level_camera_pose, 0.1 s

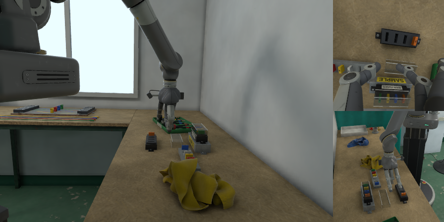R 16 228 957, 0 100 6, -15 -6 99, 40, tips 0 -33 176, 30 124 157, 0 30 178, -30 124 157. Base. Camera 338, 1 17 99, 100 -3 0
R504557489500600506485494599040t500500500i500500500m500500500r500500500 B500500500

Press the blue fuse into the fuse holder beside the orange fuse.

R509557485497600505452494587040
